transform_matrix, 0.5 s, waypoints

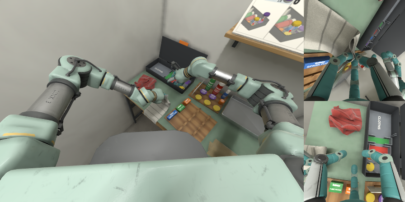R 612 -175 964, 45 35 -82, 42 -89 -15, 44, tips 0 -30 146, 26 15 147, -26 15 147. L 516 -109 923, 50 -55 -67, 86 34 37, 0, tips 0 5 148, 8 -7 149, -6 -3 148. Base. Head -3 56. Camera 98 -6 1492, 55 -3 -83, -5 -100 0
right matrix: 0.785 0.423 0.453 0.612 0.278 -0.893 0.353 -0.175 0.554 -0.151 -0.819 0.964; gripper: 0.044; thumb: 0.000 -0.030 0.146; index: 0.026 0.015 0.147; middle: -0.026 0.015 0.147
left matrix: -0.024 0.864 0.504 0.516 0.766 0.340 -0.545 -0.109 -0.642 0.373 -0.670 0.923; gripper: 0.000; thumb: 0.000 0.005 0.148; index: 0.008 -0.007 0.149; middle: -0.006 -0.003 0.148
base: 0.000 0.000 0.000
head: -0.053 0.979

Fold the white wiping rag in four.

right matrix: 0.787 0.420 0.451 0.612 0.278 -0.895 0.349 -0.175 0.550 -0.149 -0.821 0.964
left matrix: -0.025 0.864 0.503 0.498 0.767 0.340 -0.545 -0.086 -0.641 0.372 -0.671 0.892; gripper: 0.047; thumb: 0.000 -0.026 0.126; index: -0.029 0.017 0.114; middle: 0.030 0.017 0.114
